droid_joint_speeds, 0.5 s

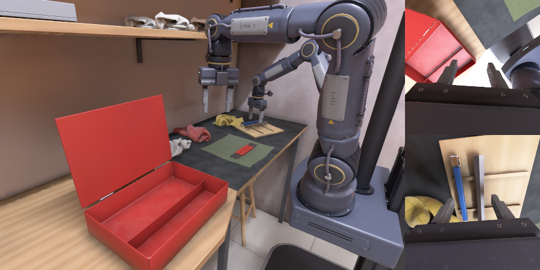R joints 10 34 -14 81 -13 59 101, 505 -400 58, 0 0 -100, -90 44 0, 74. L joints 0 5 11 89 -21 89 -33, 399 249 283, 1 0 -100, -71 -71 -1, 60. Torso joints 441. Base. Camera 57 845 471, 51 -77 -38, -83 -56 2

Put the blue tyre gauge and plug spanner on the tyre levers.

[0.02, 0.06, 0.00, 0.03, 0.01, -0.09, 0.00, 0.32, 0.00, 0.00, 0.00, 0.00, 0.00, 0.00, 0.00, 0.46, 0.000, 0.000, 0.000, 0.000]
